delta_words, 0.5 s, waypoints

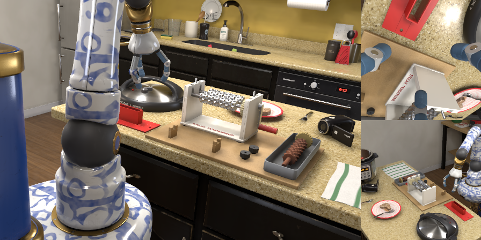R -77 277 1115, 15 97 19, 50 -24 83, 78, tips 0 -47 147, 41 24 146, -41 24 147. Base. Camera 438, 3 34 94, 100 -8 0

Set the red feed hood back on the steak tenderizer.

R left 69 down 69 away 38 tipnear 10 tipleft 8 close 1t500500500i500500499m500499499 B500500500
